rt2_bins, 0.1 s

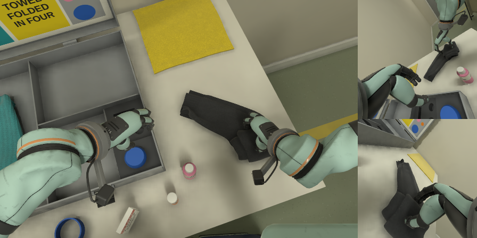R 473 -16 39, 6 1 -100, 96 26 6, 44, tips 13 11 104, 17 68 105, 3 68 105. L 454 241 163, 11 -10 -99, -73 67 -15, 35, tips 12 -15 104, 18 -63 106, 3 -63 105. Base. Camera 283 148 666, 37 2 -93, -6 -100 -5

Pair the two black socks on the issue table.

0 123 126 128 127 130 127 132 128 123 128 128 131 128 128 129 128 128 128 128 128 128 128 144 128 128 128 128 128 128 128 128 128 128 128 128
